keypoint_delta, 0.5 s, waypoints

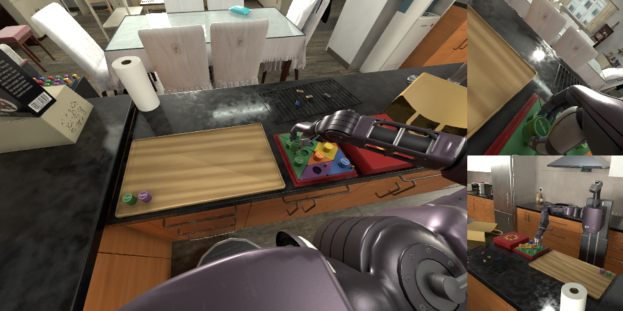R 226 454 364, 0 100 0, -23 0 97, 26, tips 13 19 104, 20 57 105, 5 57 105, -8 35 47, -18 35 43. Base. Head -19 56. Camera 547, 0 83 56, 100 0 0

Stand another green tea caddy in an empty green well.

R557513505496500515506500486t501511497i499494499m500495498r500500500l500500500 B500500500
